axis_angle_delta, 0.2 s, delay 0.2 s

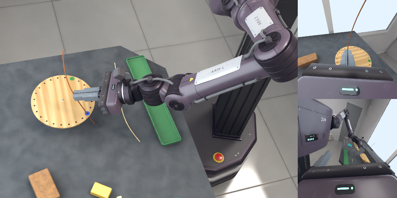R 350 -86 1172, -34 94 -7, 86 34 38, 110. L 477 453 1003, 93 -1 -36, -2 -100 -2, 1. Camera 355 1189 2115, -5 -56 -83, -99 -8 11

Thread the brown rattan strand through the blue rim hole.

right position: 0.0 0.0 0.0; rotation: 0.53 -0.85 0.05 0.1
left position: -0.2 -0.2 -1.2; rotation: 0.38 0.82 -0.43 2.2; gripper: 0.0
